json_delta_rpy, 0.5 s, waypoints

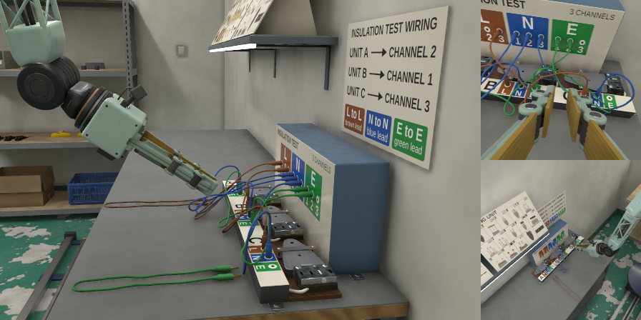R 661 550 157, 81 1 -59, 1 -100 -1, 21. Base. Camera 618 -262 404, 14 96 -24, 99 -14 1

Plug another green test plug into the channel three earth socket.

{"arm": {"position": {"x": -37.5, "y": -79.3, "z": -74.5}, "rotation": {"roll": -0.5, "pitch": 1.1, "yaw": 0.1}}, "base": {"forward": -0.1, "left": 0.0, "turn_left": 0.0}}
